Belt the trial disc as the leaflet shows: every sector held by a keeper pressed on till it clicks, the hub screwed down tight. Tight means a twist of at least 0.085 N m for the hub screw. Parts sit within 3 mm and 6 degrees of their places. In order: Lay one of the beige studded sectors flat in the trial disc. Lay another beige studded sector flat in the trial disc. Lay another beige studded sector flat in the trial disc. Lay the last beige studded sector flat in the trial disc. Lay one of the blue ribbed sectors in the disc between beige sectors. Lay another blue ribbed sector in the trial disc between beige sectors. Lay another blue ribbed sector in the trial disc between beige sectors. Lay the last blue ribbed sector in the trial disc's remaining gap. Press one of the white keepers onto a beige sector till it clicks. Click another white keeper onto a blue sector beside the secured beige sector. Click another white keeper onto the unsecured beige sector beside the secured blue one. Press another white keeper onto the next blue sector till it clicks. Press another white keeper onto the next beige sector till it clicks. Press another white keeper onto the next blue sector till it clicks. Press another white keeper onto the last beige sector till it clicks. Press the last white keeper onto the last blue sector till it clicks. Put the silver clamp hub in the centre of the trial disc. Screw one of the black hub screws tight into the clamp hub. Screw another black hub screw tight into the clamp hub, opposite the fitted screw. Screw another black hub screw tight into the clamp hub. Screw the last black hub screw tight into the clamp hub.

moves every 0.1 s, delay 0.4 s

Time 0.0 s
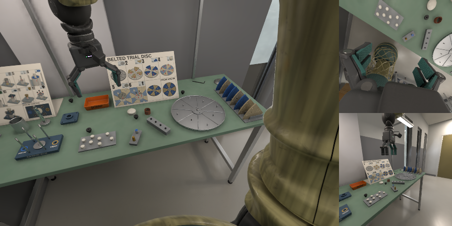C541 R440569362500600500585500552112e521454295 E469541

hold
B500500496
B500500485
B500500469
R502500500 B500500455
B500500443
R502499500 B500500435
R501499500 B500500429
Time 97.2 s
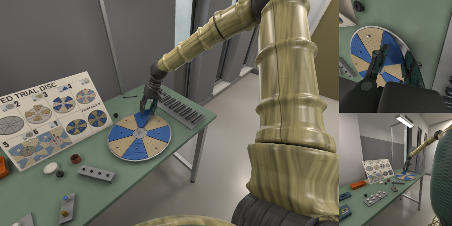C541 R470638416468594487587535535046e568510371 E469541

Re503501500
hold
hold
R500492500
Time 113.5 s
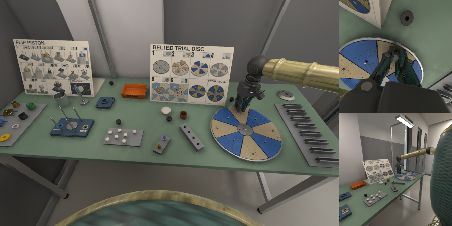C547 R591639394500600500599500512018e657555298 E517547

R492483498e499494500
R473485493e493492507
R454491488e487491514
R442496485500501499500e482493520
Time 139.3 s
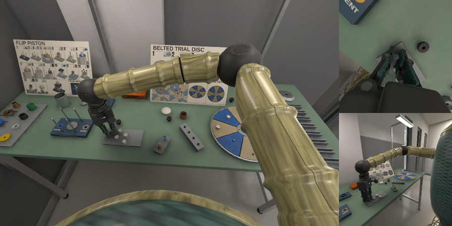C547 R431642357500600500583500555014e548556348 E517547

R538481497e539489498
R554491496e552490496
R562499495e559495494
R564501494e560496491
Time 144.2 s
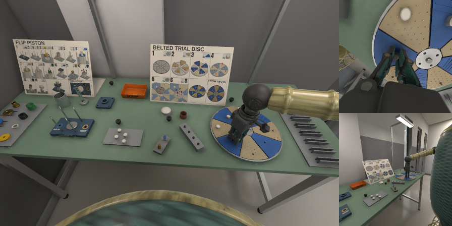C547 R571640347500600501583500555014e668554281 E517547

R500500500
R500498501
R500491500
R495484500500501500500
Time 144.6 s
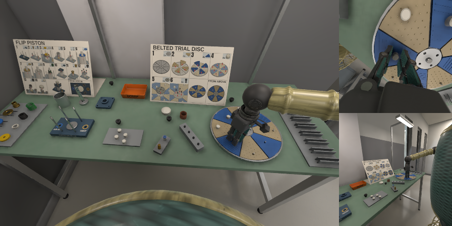C547 R571639347500600501584500555024e668554281 E517547

R479484501500503500500e491492514
R460488502500505500500e480492531
R446495503499508499500e470492545
R439498503500509500500e462491550
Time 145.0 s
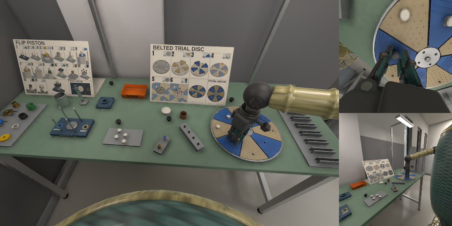C547 R570636347500600501584500555024e668552281 E517547

R436499502500509500500e458492551
R436499502500510500500e454493550
R436499502500510501500e452494546
R436500502500509501500e450496543
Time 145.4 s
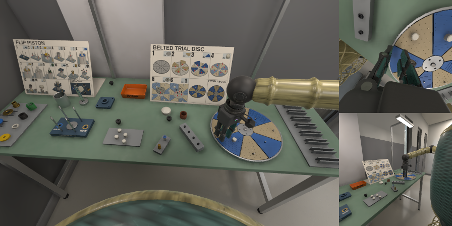C547 R550633348500600501589500545024e656548298 E517547

R436499502500509501500e447497541
R436499503500509500500e446496538
R436499503500510500500e442497535
R436500502501510501500e442500531
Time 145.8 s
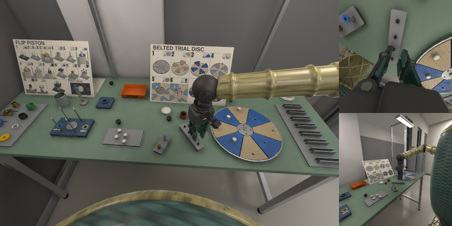C547 R519632348500600500595500531024e634545318 E517547

R436499503501509501500e443499527
R437499503500509501500e440501524
R437500503500509501500e442500520
R436500502501509501500e439501517
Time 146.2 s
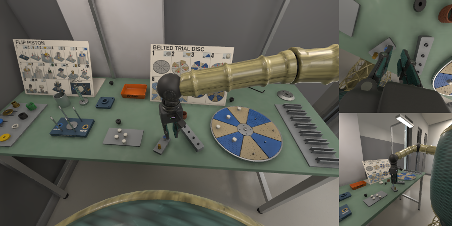C547 R495632349501600500598499518024e609544334 E517547

R436499502501510500500e439502514
R438499503501510501500e440503511
R444500503501508501500e448503507
R454502502500506501500e456504504
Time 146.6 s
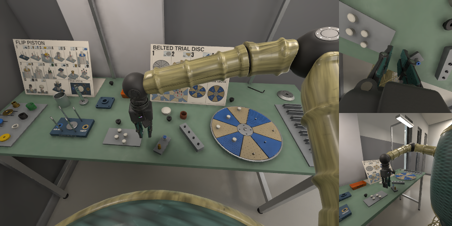C547 R467632350500600500600500505024e583544343 E517547

R472508501500504501500e472507503
R488511502501502501500e488507502
R498508501
hold
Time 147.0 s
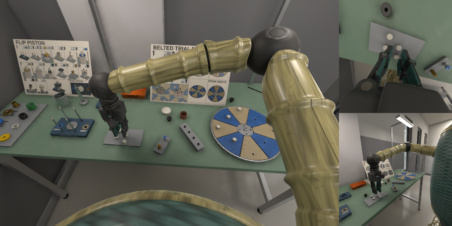C547 R443632351501600500600499493024e559545346 E517547

hold
R500500501
R500502501
R500507500
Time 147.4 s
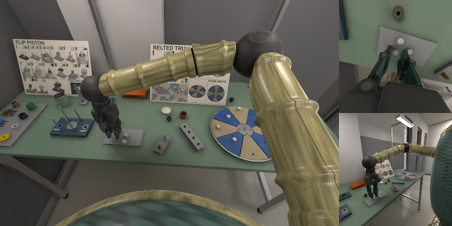C547 R440635351500600500600500491024e556547347 E517547

R500513500
R500515500e498510502
R500513500
R500508499
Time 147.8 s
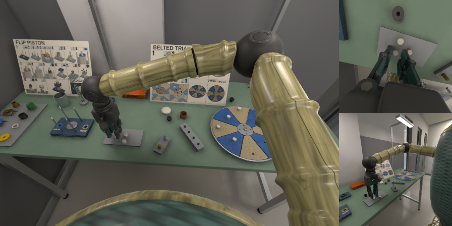C547 R440637351500600500600500491024e556548347 E517547

hold
hold
hold
R500499500500500500476
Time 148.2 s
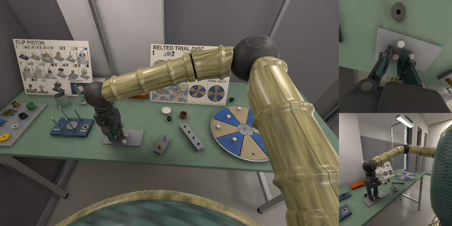C547 R440642351500600500600500491024e555551347 E517547

hold
R500500500
hold
R500498500
R500491500
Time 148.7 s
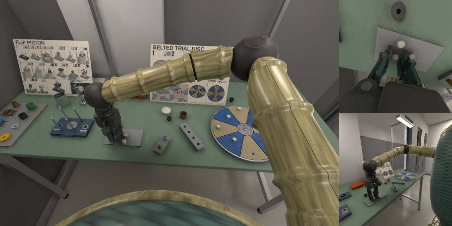C547 R440642351500600500600500491015e555550347 E517547

R502483500e504491498
R511476499e513488497
R523475497e525486496
R540483494e541488495
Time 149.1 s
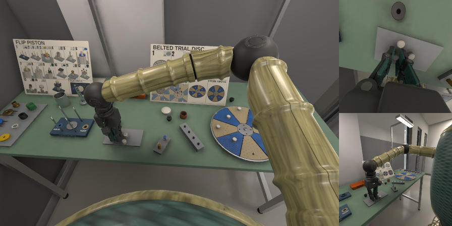C547 R440640351500600500600500491014e555549347 E517547

R554495492e552492493
R561500491e558495490
R562501491e557497487
R561500491e557497484
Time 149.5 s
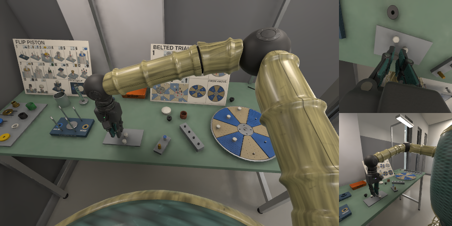C547 R447632350500600501600501491014e566544345 E517547

R561500491e559495480
R562500491e558496477
R562500491e557498474
R561500491e556500471
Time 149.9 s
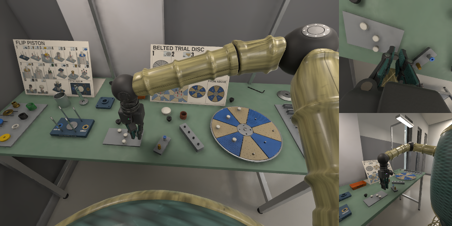C547 R472632347499600501600501491014e592542340 E517547

R561500491e556500467
R562500491e556501463
R562500491e555502459
R561500491e553503456
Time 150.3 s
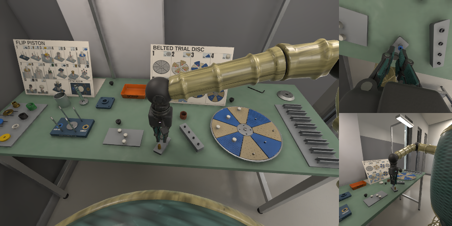C547 R498631343499600501600501491014e617541329 E517547

R561500491e550504453
R561500491e549505449
R561500491e546507446
R561501491e542507444
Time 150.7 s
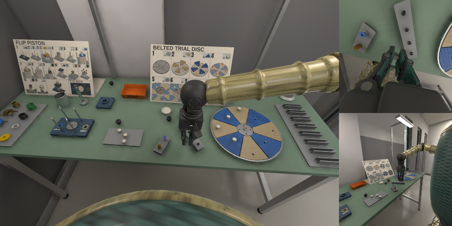C547 R528631339499600501600501491014e641542311 E517547

R561500492e539509442
R562500491e536511439
R560500492e531512440
R554502492e524513447
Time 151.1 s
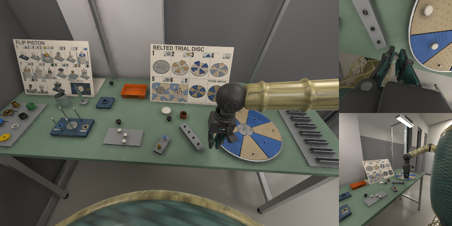C547 R551631336499600501600501491014e662545288 E517547

R544504494e518512457
R527509497
R512512499
R503509500
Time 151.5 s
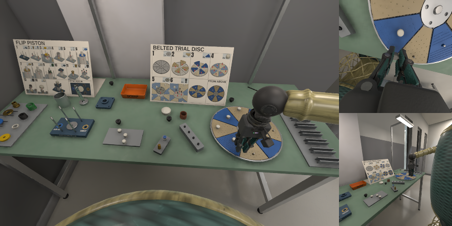C547 R577631332499600501600501491014e675551263 E517547

R500503501
hold
hold
hold
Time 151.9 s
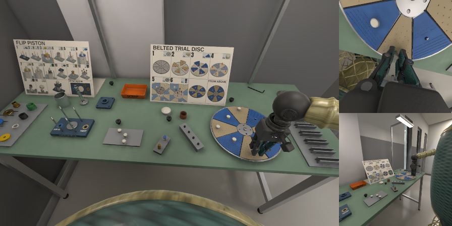C547 R587635331500600501600500491014e678554256 E517547

R500502499
R500504499
R500505500
R500505500
R499506500
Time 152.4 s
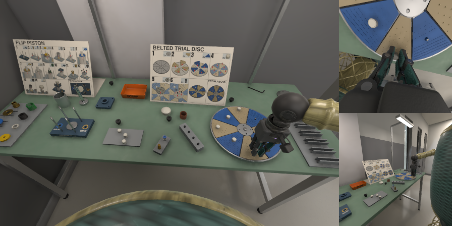C547 R587636331500600501600500491014e678554256 E517547

R499506500
R500507500
R500505500501500500500
R500504500
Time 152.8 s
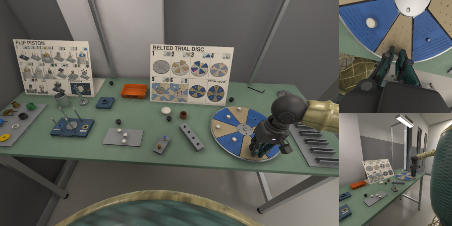C547 R587638331500600501600500491014e678554256 E517547

R500505501
R500506501
R500505501
R500503500
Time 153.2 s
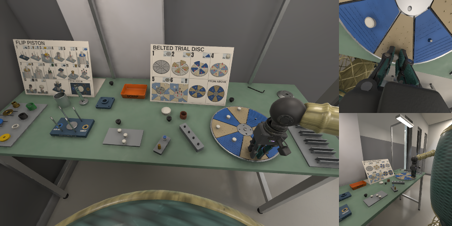C547 R587640331500600502600500491014e678555257 E517547

R500501500
R500500500
hold
hold
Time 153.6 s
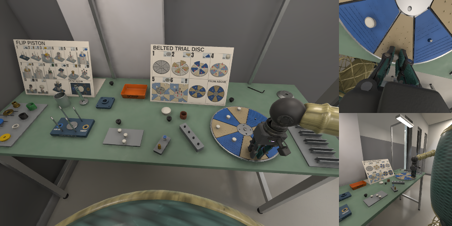C547 R587640331500600501600500491014e678555257 E517547

R500500501500500500514
R500500501500500500510
R500500500
hold
R499495500
R499487500e500499498
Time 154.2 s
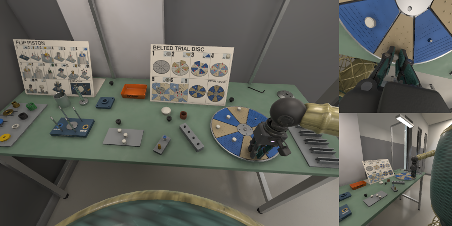C547 R587640331500600501600500491026e678555257 E517547

R490483502500501500500
R473485506500502500500
R455490510499503500500e480484547
R443495513499503500500e472486560
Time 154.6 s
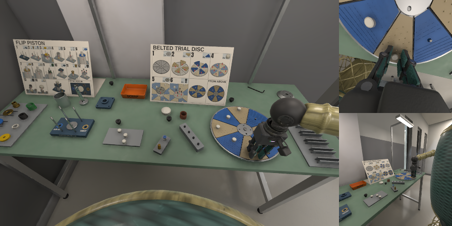C547 R587638331500600501600500491024e678554256 E517547

R437499513500503500500e466488565
R436499513500503500500e460489566
R436500513500504500500e458489562
R435499514500504501500e454491559
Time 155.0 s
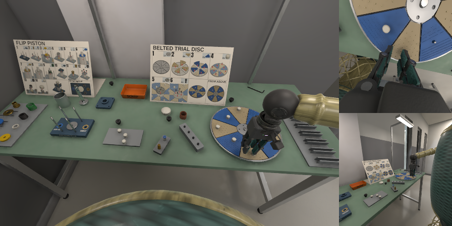C547 R570633334500600501599500487024e671549273 E517547

R435500513500503501500e452494555
R436500513500503501500e448496552
R436500514501504501500e446497548
R436499514501504501500e443499544
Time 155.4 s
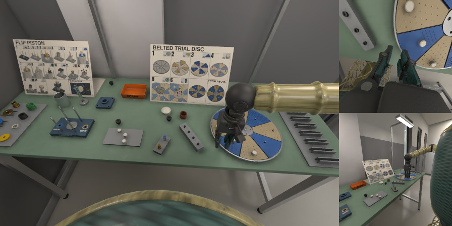C547 R546632339501600501598499482024e652544301 E517547

R436499514500504501500e442500540
R436499514500503501500e442500536
R436499514501503501500e441501532
R436500513501504500500e441501528
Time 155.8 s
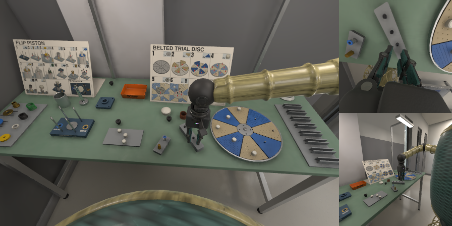C547 R519633344500600501597500477024e628542322 E517547

R436500514500504500500e440503525
R436499514500503501500e441504521
R436499514501503501500e440506518
R437500514501504501500e440505514
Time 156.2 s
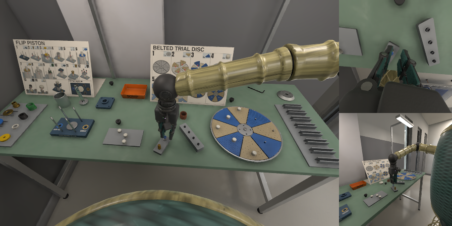C547 R491632350501600500596500472024e602542336 E517547

R439500514501504501500e442506511
R444500513501503501500e447507508
R457503510501502501500e459508505
R476510506e476508503
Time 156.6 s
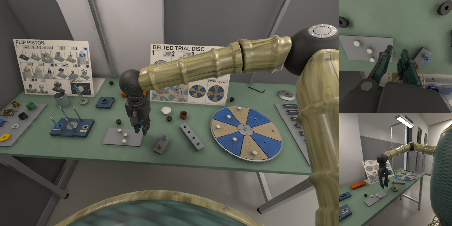C547 R464632355501600499594499467024e575544344 E517547

R491511503e490508502
R499506502
hold
hold
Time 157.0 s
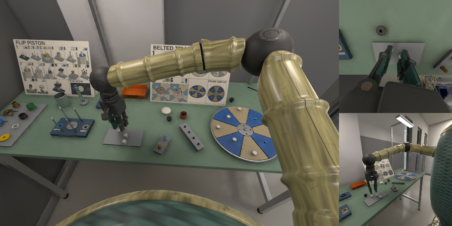C547 R442633360501600499593499463024e558547347 E517547

hold
hold
hold
R501500500
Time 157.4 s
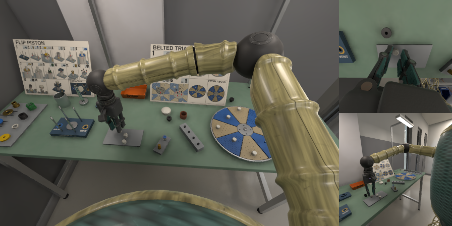C547 R441635360500600500593500463024e557548347 E517547

hold
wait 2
R500507500
R499513500500501500500
R499516500
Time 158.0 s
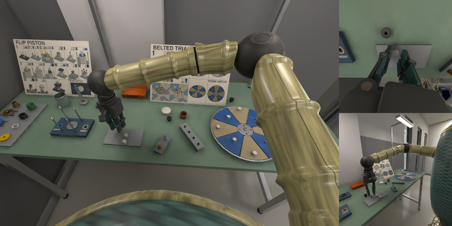C547 R441635360500600500593500463024e557548347 E517547

R500514500e497509502
R501508499
hold
hold
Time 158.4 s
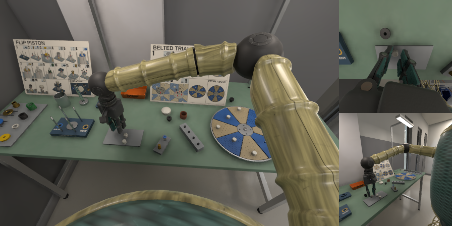C547 R441639360500600500593500463024e556550347 E517547

hold
R500500500500500500476
hold
hold
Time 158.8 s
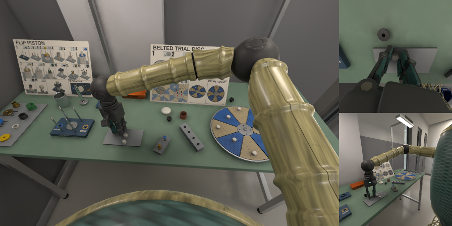C547 R441642360500600500593500463024e556552348 E517547

hold
hold
hold
R500498500
R500492500
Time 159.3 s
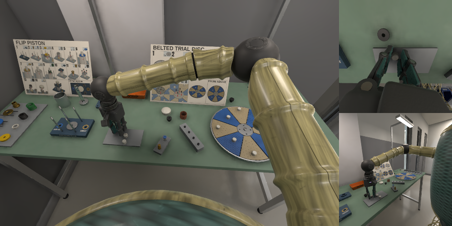C547 R441642360500600500593500463014e557552347 E517547

R501484500
R510476499e512487497
R522474498e524487496
R540482496e539488494
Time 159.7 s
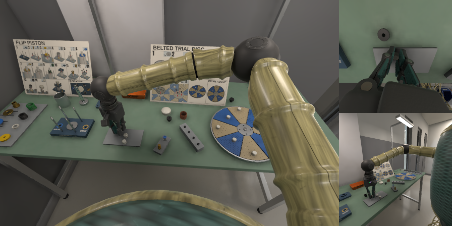C547 R441641360500600500593500463014e557551347 E517547

R554493495e551491492
R561500494e557495490
R562501494e558496487
R562500493e558495483
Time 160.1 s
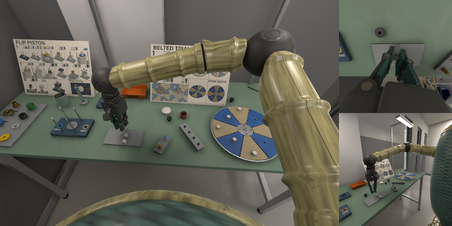C547 R454631359499600501593501463013e567544345 E517547

R563500493e558497480
R564500493e558498477
R563500494e556500475
R563500494e556499471
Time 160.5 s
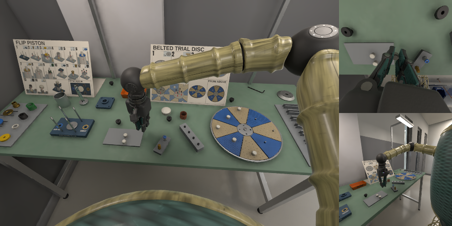C547 R477631357499600501593501463013e592542340 E517547

R563501493e554500468
R563501493e555501464
R562501493e551502462
R562501494e550503459
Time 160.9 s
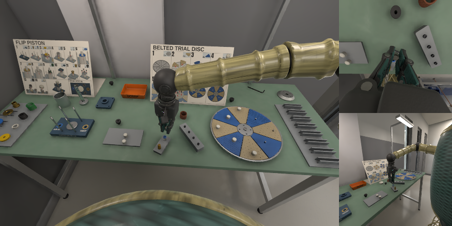C547 R504631354499600501593501463013e617542329 E517547

R562500494e549504456
R562500494e546505454
R562500493e544506451
R563500494e541508449
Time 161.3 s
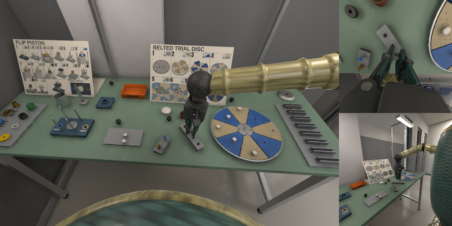C547 R531631352499600501593501463013e641542312 E517547

R563500494e537507448
R563501494500500499500e533508448
R562500494e529508448
R562500494e526510448
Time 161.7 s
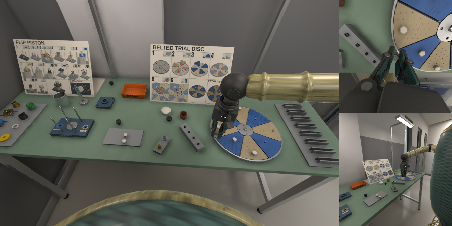C547 R557631349499600501593501463013e660546291 E517547

R560500494e523512450
R556502494e519512454
R547504495e513510464
R530509498
